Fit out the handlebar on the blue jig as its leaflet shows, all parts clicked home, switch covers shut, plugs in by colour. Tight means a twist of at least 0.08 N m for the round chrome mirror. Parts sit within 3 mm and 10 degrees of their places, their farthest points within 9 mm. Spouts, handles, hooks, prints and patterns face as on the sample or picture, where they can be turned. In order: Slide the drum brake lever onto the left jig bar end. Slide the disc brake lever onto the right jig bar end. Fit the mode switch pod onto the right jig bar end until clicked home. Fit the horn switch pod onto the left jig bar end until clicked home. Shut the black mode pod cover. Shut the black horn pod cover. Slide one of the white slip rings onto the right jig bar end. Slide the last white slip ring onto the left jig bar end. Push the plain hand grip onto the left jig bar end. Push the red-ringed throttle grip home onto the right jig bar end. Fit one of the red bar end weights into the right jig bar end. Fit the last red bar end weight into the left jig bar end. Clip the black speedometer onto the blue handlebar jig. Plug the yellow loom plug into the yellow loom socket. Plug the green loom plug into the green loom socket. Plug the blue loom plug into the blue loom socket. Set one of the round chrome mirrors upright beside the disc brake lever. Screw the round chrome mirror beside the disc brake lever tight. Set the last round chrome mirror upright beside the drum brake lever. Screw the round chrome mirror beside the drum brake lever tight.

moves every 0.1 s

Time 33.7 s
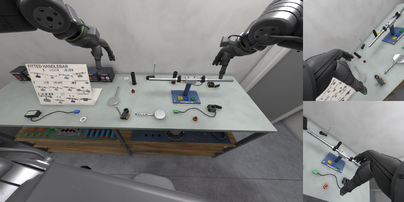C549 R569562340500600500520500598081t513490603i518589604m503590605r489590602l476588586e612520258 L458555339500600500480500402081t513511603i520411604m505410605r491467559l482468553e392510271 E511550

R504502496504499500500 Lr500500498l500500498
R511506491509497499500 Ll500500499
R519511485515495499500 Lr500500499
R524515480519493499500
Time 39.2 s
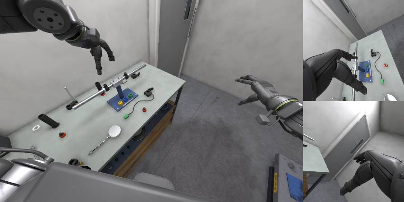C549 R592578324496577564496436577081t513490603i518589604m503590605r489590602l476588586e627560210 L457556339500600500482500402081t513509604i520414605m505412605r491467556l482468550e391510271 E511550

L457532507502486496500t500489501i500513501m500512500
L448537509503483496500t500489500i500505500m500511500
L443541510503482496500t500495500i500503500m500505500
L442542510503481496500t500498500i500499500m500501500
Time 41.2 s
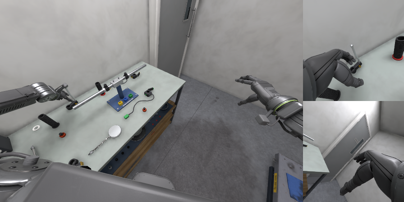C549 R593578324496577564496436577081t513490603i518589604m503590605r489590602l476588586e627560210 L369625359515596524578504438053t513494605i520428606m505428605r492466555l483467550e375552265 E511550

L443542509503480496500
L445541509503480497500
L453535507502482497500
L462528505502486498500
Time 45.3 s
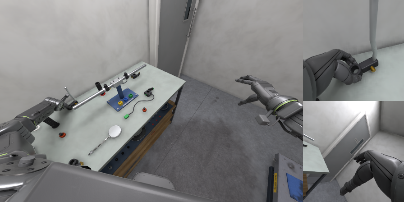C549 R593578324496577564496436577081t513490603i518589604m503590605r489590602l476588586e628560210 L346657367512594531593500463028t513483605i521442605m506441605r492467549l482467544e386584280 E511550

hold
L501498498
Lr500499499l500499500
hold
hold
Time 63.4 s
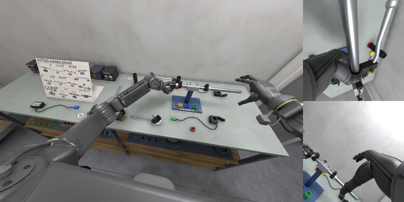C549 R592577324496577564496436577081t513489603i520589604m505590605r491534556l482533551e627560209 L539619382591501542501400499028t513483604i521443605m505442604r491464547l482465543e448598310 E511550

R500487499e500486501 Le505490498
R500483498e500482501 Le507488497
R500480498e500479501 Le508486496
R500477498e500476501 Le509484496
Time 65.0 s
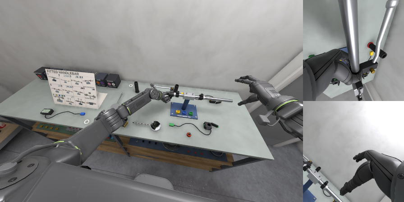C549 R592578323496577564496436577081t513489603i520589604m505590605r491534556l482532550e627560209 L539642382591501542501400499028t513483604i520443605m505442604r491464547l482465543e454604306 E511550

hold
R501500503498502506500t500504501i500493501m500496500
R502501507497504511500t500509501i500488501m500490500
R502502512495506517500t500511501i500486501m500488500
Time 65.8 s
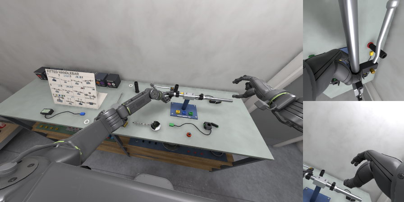C549 R593580331478578558524447581050t513508605i520569606m505571605r491534556l482532550e629556216 L539642382591501542501400499028t513483604i519443605m505442605r491464547l482465543e454604305 E511550

R502503516494508522500t500506500i500498500r500500499
R502503516494508522500t501520497i499490499m500491498r500500498l501501498
R502503516494509522500t500502500i500498500m500498500r500500499l501500500
R501503517494509522500t500496500i500502500
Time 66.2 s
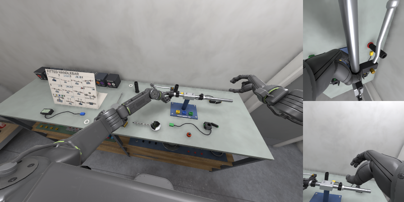C549 R593581336463575556544461581034t513518604i519564605m505566605r491534555l482533550e629552223 L539642382591501542501400499028t513483604i519443605m505442605r491464547l482465543e454604305 E511550

R501503517494510522500t499491501r500500501
R500502517494510522500
R500502517494510522500
R500502518495510522500
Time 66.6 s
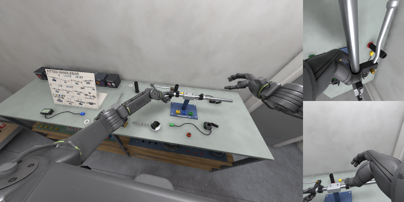C549 R593582343451567556561480577044t513512604i520567605m505567605r491534556l482532550e629550229 L539642382591501542501400499028t513483604i519443605m505442605r491464547l482465543e454604305 E511550

R500502518495510522500
R499502518495511521500
R499502518495511521500
R498502518495511521500
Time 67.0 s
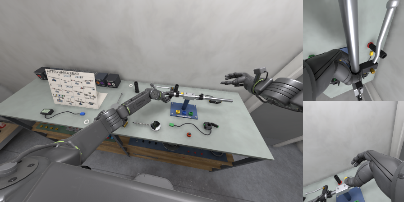C549 R593582349442557559572502569044t512511605i520567605m505567605r491534556l482532550e628549236 L539642382591501542501400499028t513483604i519443605m505442605r491464547l482465543e454604305 E511550

R498502518495511521500
R498502518495512521500
R497503518495512521500
R497503518495512521500
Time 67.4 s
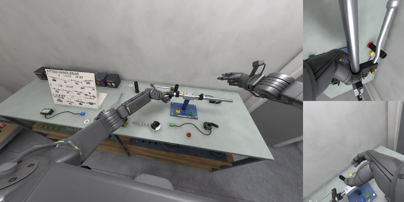C549 R592583356438545564577524559044t512511605i520567605m505567605r491534556l482532550e626548243 L539642382591501542501400499028t513483604i519443605m505442605r491464547l482465543e454604305 E511550

R497503518496512521500
R496503517496512521500
R496503517496512521500
R495504517495513521500
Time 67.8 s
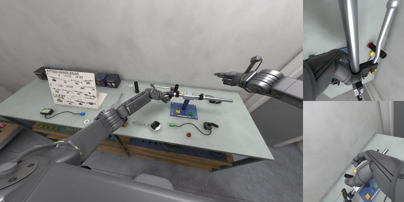C549 R590584363437533571576546546044t512511605i520567605m505567605r491534556l482532550e624549249 L539642382591501542501400499028t513483604i519443605m505442605r491464547l482465543e454604305 E511550

R495503517495513521500
R494504517495513520500
R494504516495513520500 Lt500463485i498519493m500515496
R494505516496513520500
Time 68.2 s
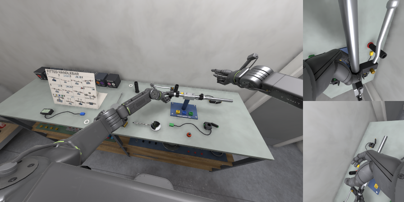C549 R589585369442522578569565532044t512511605i520567605m505567605r491534556l482532550e622550256 L539642382591501542501400499028t513483604i519442605m506442605r491464547l482465543e454604305 E511550

R493505516496513521500e490501519
R493506515496513521500e489503521
R492506515495513520500
R492506514495513520500
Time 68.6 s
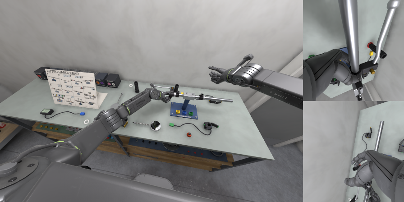C549 R587587375450513586555582519044t512511605i520567605m505567605r491534556l482532550e619551262 L539642382591501542501400499028t512483604i518442605m506442605r491464547l482465543e454604305 E511550

R491507514495513520500
R490507513495513520500
R490508513495514520500
R490508512495514520500
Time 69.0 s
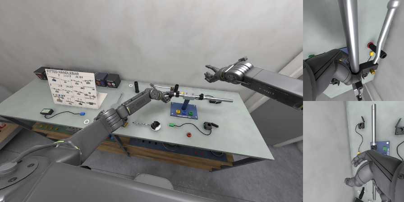C549 R584589380461508592536593507044t512511605i520567605m505567605r491534556l482532550e616553267 L539642382591501542501400499028t512483604i518442605m506442605r491464547l482465543e454604305 E511550

R489508512495514520500
R488508511495513520500
R488509511495514520500
R487509510495514520500
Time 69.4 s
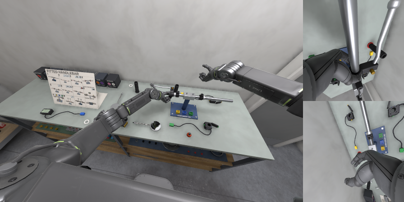C549 R580592385475506597513599498044t512511605i520567605m505567605r491534556l482532550e612556273 L539642382591501542501400499028t512483604i518442605m506442606r491464547l482465543e454604305 E511550

R486509510495514519500 L503499498m499516494
R486510509494514519500
R485510509494513519500e484505515
R485511508494514520500
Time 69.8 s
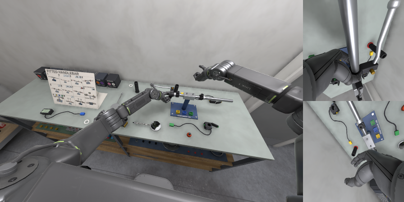C549 R576596389489508599490599491044t512511605i520567605m505567605r491534556l482532550e607559278 L539642382591501542501400499028t512483604i518442605m506442605r491464547l482465543e454604305 E511550

R484510507494514520500
R484510506494514519500
R483510506494514519500
R483511505494514519500
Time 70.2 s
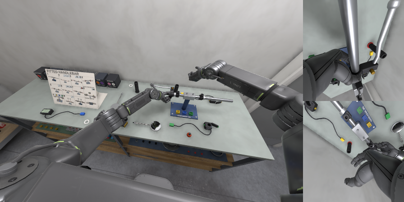C549 R571600392503514599466593488044t512511605i520567605m505567605r491534556l482532550e602561282 L539642382591501542501400499028t512483604i518442605m506442605r491464547l482465543e454604305 E511550

R482511505493514519500
R481511504493514519500
R480512504493514519500
R480511503493514519500
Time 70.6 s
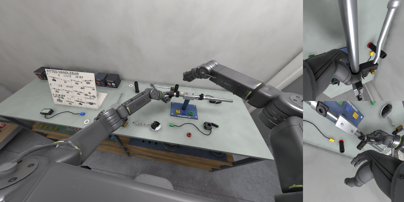C550 R565604394515524596444582489044t512511605i520567605m505567605r491534556l482532550e597564286 L539642382591501542501400499028t512483604i518442605m506442605r491464547l482465543e454604305 E511550

R480512502493514519500
R479512502493514519500 Lt502463485i499519493
R479511501493514519500
R478511500492514519500
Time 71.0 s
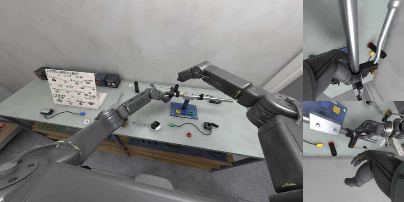C549 R558608395524536590426567493044t512511605i520567605m505567605r491534556l482532550e591567289 L539642382591501542501400499028t512483604i519443605m506442605r491464547l482465543e454604305 E511550

R478511500492514519500
R477511500492514518500
R477511499492514518500
R476511498491514518500
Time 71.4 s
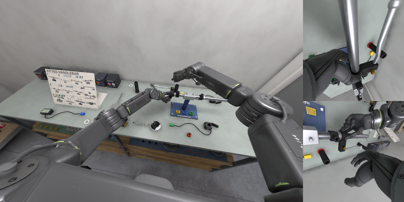C550 R550613395529550582413549501044t512511605i520567605m505567605r491534556l482532550e585569292 L539642382591501542501400499028t512483604i519443605m506442605r491464547l482465543e454604305 E511550

R475510497491514518500
R476510497491514518500
R476511496491514518500 Lt503463485
R476512495491513518500
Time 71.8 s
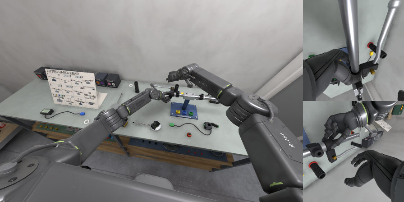C550 R542617395530564571406531512044t512511605i520567605m505567605r491534556l482532550e579572294 L539642382591501542501400499028t512483604i520443605m506442605r491464547l482465543e454604305 E511550

R479514493491513518500
R484518487492513518500
R490523482492512516500e504512495
R502528478495509511500
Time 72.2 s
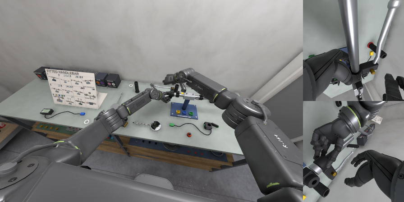C550 R536624391525576560404514524044t512511605i520567605m505567605r491534556l482532550e578575294 L539642382591501542501400499028t512483604i520443605m506442605r491464547l482465543e454604305 E511550

R513530479
R517531488
R516529500
R512527509
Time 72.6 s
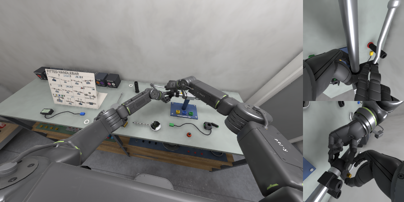C549 R540634388525577558404511526044t512511605i520567605m505567605r491534556l482532550e581580291 L539642382591501542501400499028t512483604i520443605m506442605r491464547l482465543e454604305 E511550

R508524512
R505516509500500500500
hold
Lt504463485m499516494
